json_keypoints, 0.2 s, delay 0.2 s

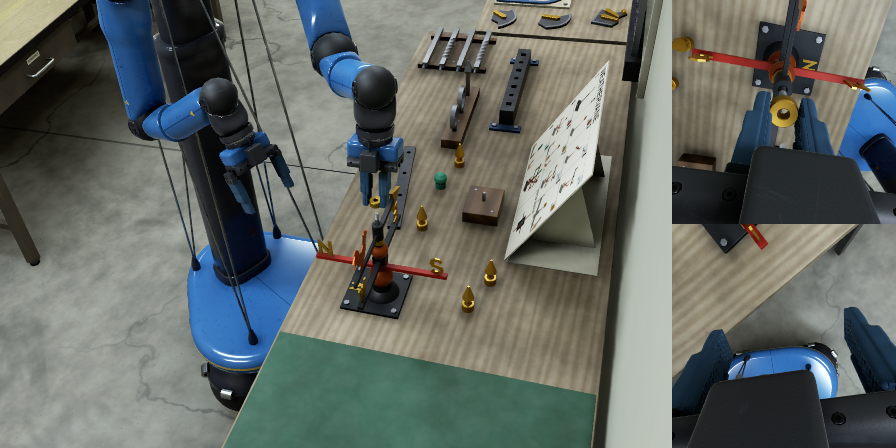R 404 -172 204, 42 6 -91, 3 -100 -5, 94. L 630 -76 263, 9 -15 -98, -86 -50 0, 23. Base. Camera 1495 -819 1214, -60 45 -66, 66 75 -9
{"right": {"points": [354.0, -179.5, 313.1, 402.7, -115.5, 207.4, 406.0, -229.3, 201.5]}, "left": {"points": [618.9, -57.9, 380.9, 611.1, -86.7, 262.7, 648.1, -65.1, 262.7]}, "base": [0.0, 0.0, 0.000]}

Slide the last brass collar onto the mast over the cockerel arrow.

{"right": {"points": [354.0, -179.5, 313.1, 402.8, -115.5, 207.4, 406.1, -229.3, 201.5]}, "left": {"points": [619.3, -57.5, 365.6, 621.4, -80.7, 247.5, 638.7, -70.6, 247.5]}, "base": [0.1, -0.1, 0.000]}
